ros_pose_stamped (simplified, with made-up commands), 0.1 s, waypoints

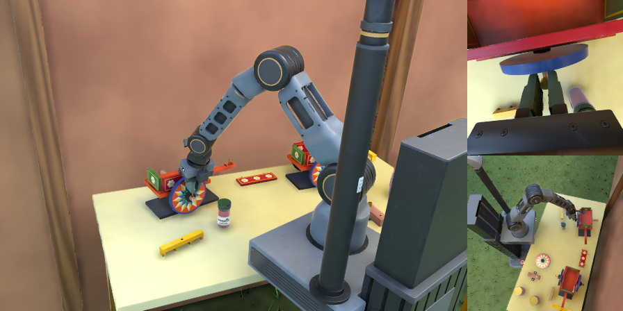R 526 133 877, 29 -2 -96, -5 -100 0, 12. Base. Camera -498 811 1585, 70 -57 -44, -62 -79 4
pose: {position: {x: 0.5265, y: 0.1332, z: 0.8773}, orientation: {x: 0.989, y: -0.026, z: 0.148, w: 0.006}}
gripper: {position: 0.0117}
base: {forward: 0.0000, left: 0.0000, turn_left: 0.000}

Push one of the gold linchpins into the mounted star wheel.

pose: {position: {x: 0.5263, y: 0.1331, z: 0.8718}, orientation: {x: 0.989, y: -0.027, z: 0.148, w: 0.006}}
gripper: {position: 0.0000}
base: {forward: 0.0003, left: 0.0000, turn_left: 0.000}
